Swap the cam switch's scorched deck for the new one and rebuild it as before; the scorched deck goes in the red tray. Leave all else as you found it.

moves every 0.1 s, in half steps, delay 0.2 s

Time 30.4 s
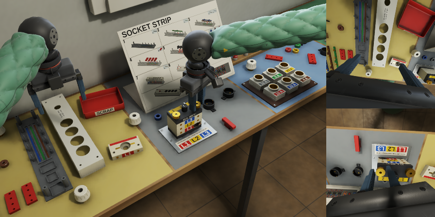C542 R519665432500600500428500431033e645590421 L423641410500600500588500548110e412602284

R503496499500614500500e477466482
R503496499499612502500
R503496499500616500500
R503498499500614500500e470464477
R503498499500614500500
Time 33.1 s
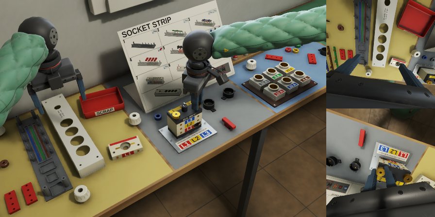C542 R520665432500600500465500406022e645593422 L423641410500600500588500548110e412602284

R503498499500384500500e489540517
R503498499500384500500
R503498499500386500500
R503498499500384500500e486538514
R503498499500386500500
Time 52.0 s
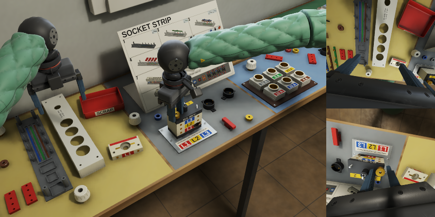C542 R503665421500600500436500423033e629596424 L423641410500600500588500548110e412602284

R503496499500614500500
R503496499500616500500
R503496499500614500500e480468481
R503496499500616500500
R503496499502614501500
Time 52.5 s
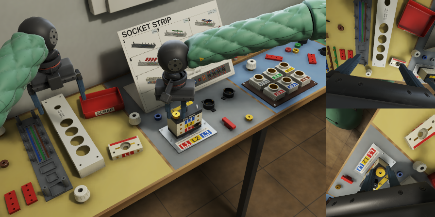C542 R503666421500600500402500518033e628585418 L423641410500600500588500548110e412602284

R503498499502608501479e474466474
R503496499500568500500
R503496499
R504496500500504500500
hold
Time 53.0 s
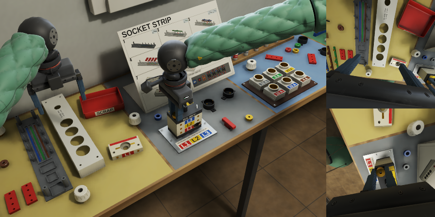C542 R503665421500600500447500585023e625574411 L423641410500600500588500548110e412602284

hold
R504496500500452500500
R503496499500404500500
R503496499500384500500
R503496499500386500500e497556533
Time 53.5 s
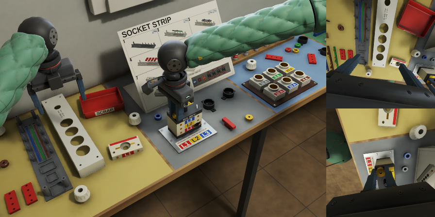C542 R503665421500600501429500571022e625575412 L423641410500600500588500548110e412602284

R503496499498384499500
R503496499498386499500e493552527
R503496499500384500500
R503496499500386500500
R503496499500384500500e491552522
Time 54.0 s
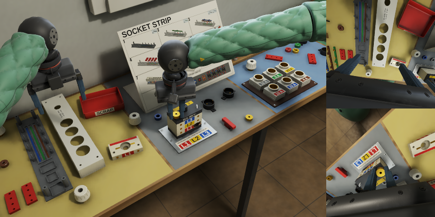C542 R503665421500600500404500473022e628587420 L423641410500600500588500548110e412602284

R503496499500382500500
R503496499500384500500e491546518
R503496499500384500500
R501496498500386500500
R501496498500384500500e488540514
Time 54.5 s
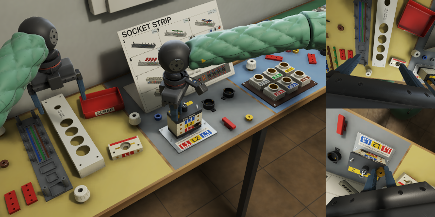C542 R503665421500600500476500403022e630598425 L423641410500600500588500548110e412602284

R501496498500386500500
R501496498500386500500
R501496498500384500500e487540512
R501496498500384500500
R501496498500386500500
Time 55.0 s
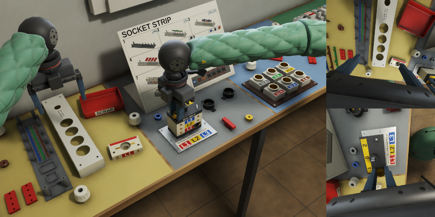C542 R503665421500600500573500431022e630607428 L423641410500600500588500548110e412602284

R503496497501386498500e484534508
R503496497501386498500
R503496497500386500500e484530507
R503496497498384499500
R503496497501384498500
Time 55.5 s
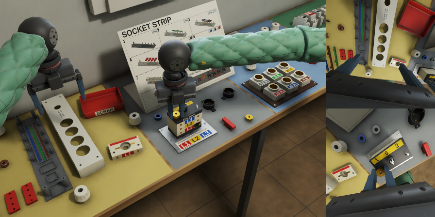C542 R503665421500600501596500529022e629614430 L423641410500600500588500548110e412602284

R503496497501386498500e487528506
R503496497500394500511
R503496497500432500500
hold
hold
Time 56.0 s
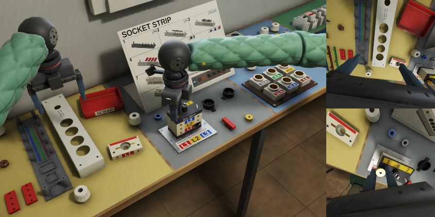C542 R503665421499600500527500596033e629620431 L423641410500600500588500548110e412602284

R502500501
hold
hold
hold
R503496499500546500500e490494498
R503496499500594500500
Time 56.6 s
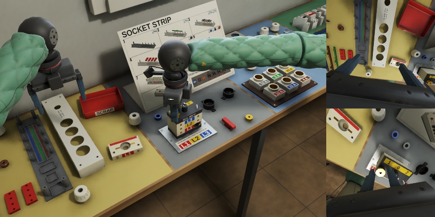C542 R503665421500600500522500597033e629621432 L423641410500600500588500548110e412602284

R503496499500614500500
R503498497500616500500e493484495
R503496499500616500500
R503496499500614500500
R503496499499614502500e493484495
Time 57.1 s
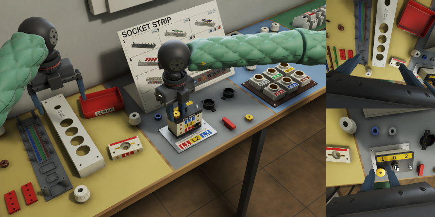C542 R503665421500600500583500555033e629616431 L423641410500600500588500548110e412602284

R503498499499616502500
R503496499502616501500
R503498499500614500500e490480494
R503496499500616500500
R503496499500614500500
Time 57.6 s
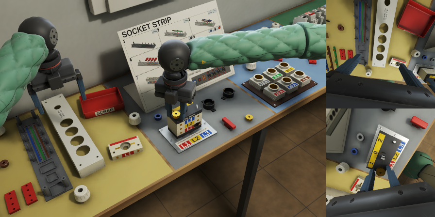C542 R503665421500600500590500456033e629610429 L423641410500600500588500548110e412602284

R503498499500614500500e489480491
R503496499501616503500
R503496499502616501500
R503496499500614500500e487472488
R503498499500614500500
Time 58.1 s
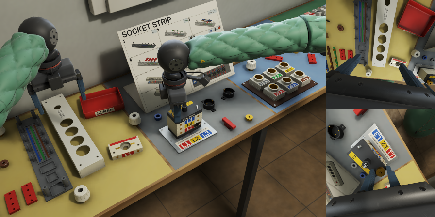C542 R503665421500600500504500400033e630601426 L423641410500600500588500548110e412602284

R503494499500614500500
R503496499500614500500
R502496501502616501500e484470485
R503498499502616501500
R503496499500616500500e482466480
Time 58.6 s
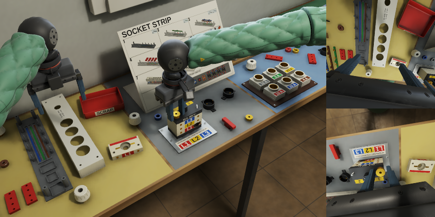C542 R503665421500600500416500446033e629592422 L423641410500600500588500548110e412602284

R504496500500616500500
R503496499500616500500
R503496499500616500500
R503496499502606501479e475464477
R503496499502570501500
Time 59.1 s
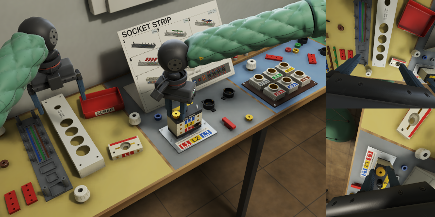C542 R503665421500600500412500548033e627581416 L423641410500600500588500548110e412602284

R503496499500528500500
hold
hold
hold
hold
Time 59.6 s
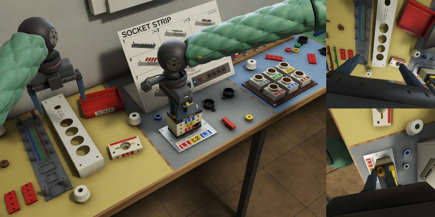C542 R503665421500600500447500585022e625574412 L423641410500600500588500548110e412602284

hold
R503498499500452500500
R503498499500406500500
R503498499499386502500e499558534
R503498499499382502500
R503498499500384500500
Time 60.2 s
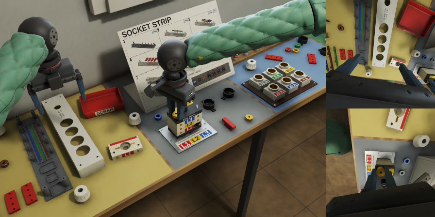C542 R503665421500600500416500555022e626578414 L423641410500600500588500548110e412602284

R503498499500382500500
R503498499500384500500e494552526
R503498499500386500500
R503498499500384500500
R503498499500382500500e490550520
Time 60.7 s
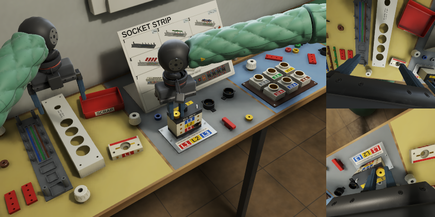C542 R503665421500600500411500454022e629590421 L423641410500600500588500548110e412602284

R503498499500382500500
R503498499500384500500
R503498499500384500500e487542516
R503498499500384500500
R501498498501386498500
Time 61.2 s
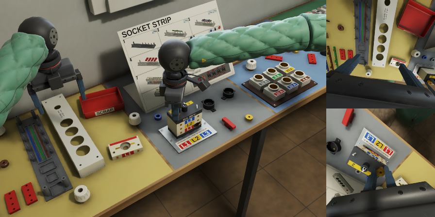C542 R503665421500600500497500400022e630600426 L423641410500600500588500548110e412602284

R503498499501386498500e485538511
R501498498500384500500
R503498499500384500500
R503498499500386500500e485536509
R503498499500384500500
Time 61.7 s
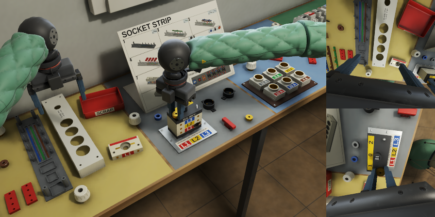C542 R503665421500600500585500448022e630608428 L423641410500600500588500548110e412602284

R503498499500386500500e486532507
R503498499500386500500
R503498497500384500500
R503498497501384498500e484532507
R503498497501386498500
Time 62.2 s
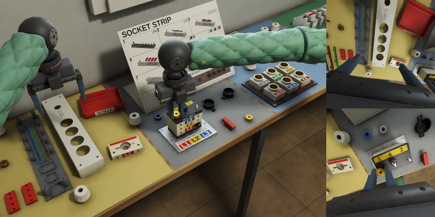C542 R503665421500600500587500549022e629615430 L423641410500600500588500548110e412602284

R503498499500394500511e485526505
R503498499500432500500
R503498499501474498500
hold
R503498499500500500500
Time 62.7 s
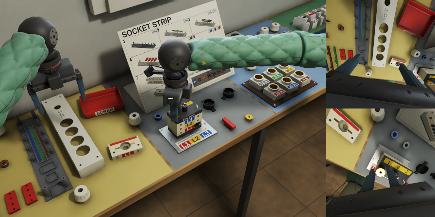C542 R503665421500600500523500597033e629620432 L423641410500600500588500548110e412602284

hold
hold
hold
R503496499500548500500
R503496499500594500500
R503496499500614500500e493484495
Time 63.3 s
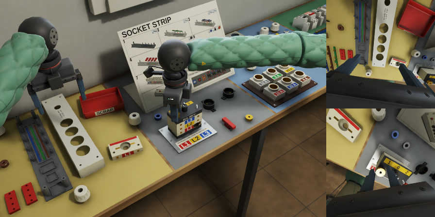C542 R503665421500600500522500598033e629620432 L423641410500600500588500548110e412602284

R503498499500614500500
R503496499502614501500
R503496499501614503500e495484496
R503496499499616502500
R503498499499618502500
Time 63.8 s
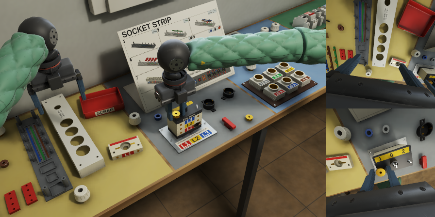C542 R503665421501600500593499538033e629615430 L423641410500600500588500548110e412602284

R503498499500614500500e490482494
R503496499500614500500
R503496499500614500500e490476492
R503498499500616500500
R503496499500616500500
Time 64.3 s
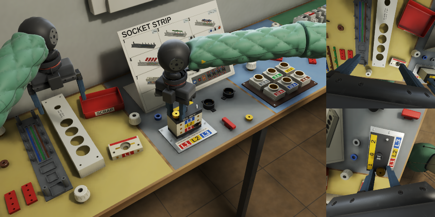C542 R503665421500600500578500438033e629608428 L423641410500600500588500548110e412602284

R503496499502614501500e490480492
R503496499502614501500
R503496499500616500500e489474489
R503498499499614502500
R503496499502614501500
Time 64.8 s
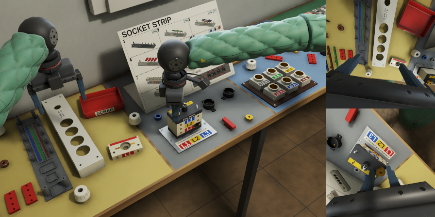C542 R503665421500600500484500401033e629600425 L423641410500600500588500548110e412602284

R503498499500614500500e484472487
R503496499500614500500
R503496499500614500500
R503498499500616500500e482468482
R503496499502614501500
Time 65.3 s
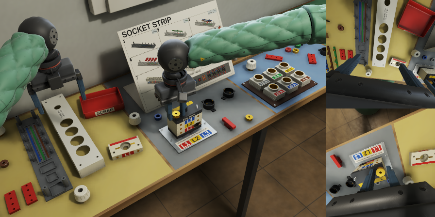C542 R503665421500600500406500465033e629590421 L423641410500600500588500548110e412602284

R503496499502614501500
R503496499500616500500
R503496499500606500479e477468478
R503496499500568500500
R503496499
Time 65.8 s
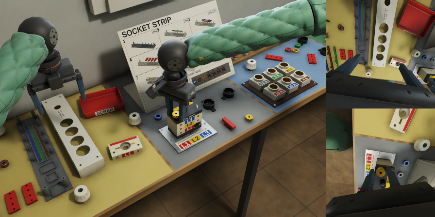C542 R503665421500600500424500565033e626579415 L423641410500600500588500548110e412602284

R504498500499504502500
R504498500
R504498500500500500500
hold
hold
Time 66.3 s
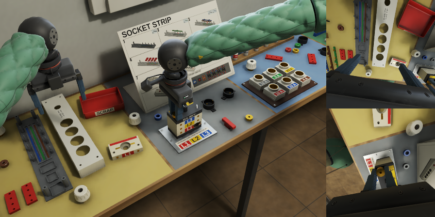C542 R503665421500600500447500585022e626575412 L423641410500600500588500548110e412602284

R504498500500452500500
R504498500500406500500
R504498500500386500500e495556533
R503498499500384500500
R503498499500384500500
R502498501500384500500
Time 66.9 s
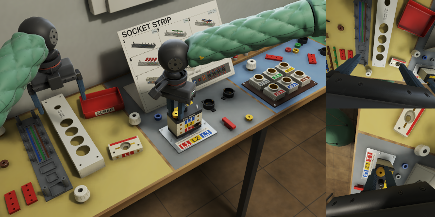C542 R503665421500600500407500536022e627581416 L423641410500600500588500548110e412602284

R502498501500386500500e493550523
R502498501500382500500
R502498501500384500500
R502498501500386500500e490546520
R502498501500384500500
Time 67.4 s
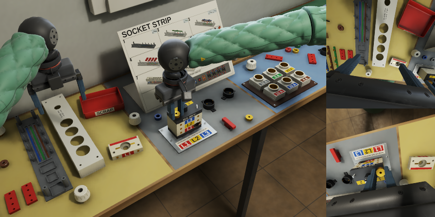C542 R503665421500600500423500436022e629593422 L423641410500600500588500548110e412602284

R502498501500384500500
R501498498500386500500e490544515
R501498498500386500500
R501498498500386500500e488540513
R501498498500382500500
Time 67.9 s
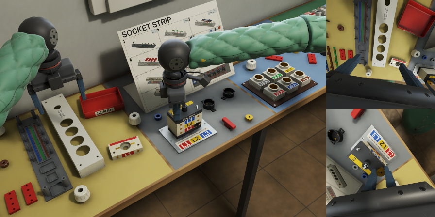C542 R503665421500600500517500401022e630602426 L423641410500600500588500548110e412602284

R501498498500382500500e489538511
R501498498500382500500
R501498498500384500500
R502498496498384499500e487536510
R502498496498386499500
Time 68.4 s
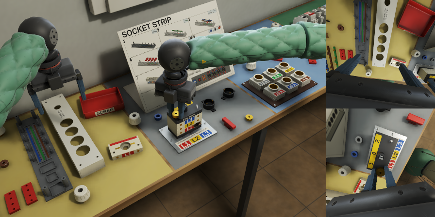C542 R503665421500600501595500468022e630610429 L423641410500600500588500548110e412602284

R503498497500384500500
R503498497500386500500e489530506
R503498497501386498500
R503498497501386498500
R503498497500392500511
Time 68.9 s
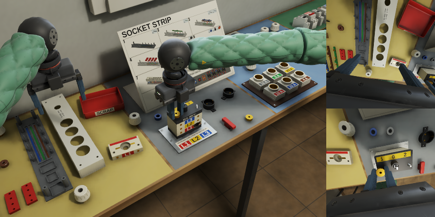C542 R503665421500600500575500566022e629617431 L423641410500600500588500548110e412602284

R503498497500432500500e488520504
R503498497501476498500
hold
R503498499
hold
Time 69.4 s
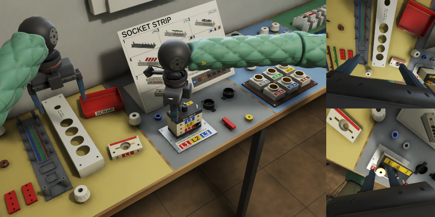C542 R503665421500600501522499598033e629621432 L423641410500600500588500548110e412602284

hold
hold
R503498499500546500500
R503498499499590502500e493492497
R503496499499610502500
R503494499500612500500
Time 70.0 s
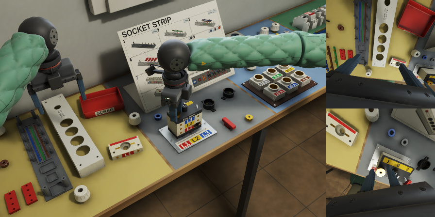C542 R503665421500600500543499590033e628620432 L423641410500600500588500548110e412602284

R503496499500608500500e491486496
R503498499500608500500
R503496499500612500500
R503496499499612502500e493484495
R503498499501610503500
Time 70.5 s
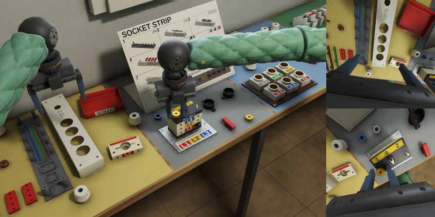C542 R503665421501600500599499511033e629614430 L423641410500600500588500548110e412602284

R503496499502612501500
R503498499500612500500e490482494
R503496499500612500500
R503496499500612500500
R503496499500614500500e489478491
